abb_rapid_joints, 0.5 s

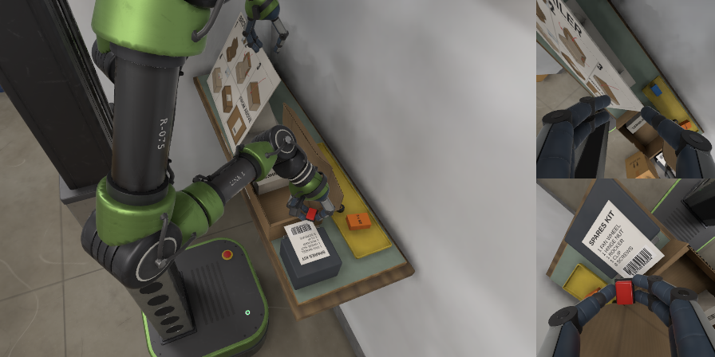R joints -32 -31 113 -48 -71 -90, 312 -188 149, 16 -4 -99, -70 70 -14, 20, tips 0 -20 145, 12 17 146, -12 17 146. L joints 19 -22 143 38 -93 126, 358 238 355, 14 0 -99, 69 -71 10, 39, tips 0 28 145, 12 -28 146, -12 -28 146. Torso joints 841. Base. Camera 16 -600 885, 25 58 -77, 93 -37 2
T_ROB_R: MoveAbsJ [-31.8,-31.0,113.3,-48.5,-71.4,-90.3], vmax, fine, tool0;
T_ROB_R: g_MoveTo 19.6;
T_ROB_R: Set_thumb [0.0,-19.6,145.0];
T_ROB_R: Set_index [11.5,17.4,146.3];
T_ROB_R: Set_middle [-11.5,16.9,146.2];
T_ROB_L: MoveAbsJ [18.8,-21.5,143.3,37.8,-92.5,125.6], vmax, fine, tool0;
T_ROB_L: g_MoveTo 39.2;
T_ROB_L: Set_thumb [0.0,28.5,145.0];
T_ROB_L: Set_index [11.5,-27.6,146.5];
T_ROB_L: Set_middle [-11.5,-28.0,146.3];
Set_torso [841.3];
Set_base [0.0,0.0,0.0];

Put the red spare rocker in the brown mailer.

T_ROB_R: MoveAbsJ [-50.1,-16.5,91.6,-46.9,-79.7,-91.5], vmax, fine, tool0;
T_ROB_R: g_MoveTo 4.7;
T_ROB_R: Set_thumb [0.0,-5.7,140.0];
T_ROB_R: Set_index [11.5,6.2,142.5];
T_ROB_R: Set_middle [-11.5,5.9,142.2];
T_ROB_L: MoveAbsJ [18.7,-21.6,143.4,37.8,-92.5,125.6], vmax, fine, tool0;
T_ROB_L: g_MoveTo 39.3;
T_ROB_L: Set_index [11.5,-28.3,146.4];
T_ROB_L: Set_middle [-11.5,-28.1,146.3];
Set_base [0.1,0.0,0.0];
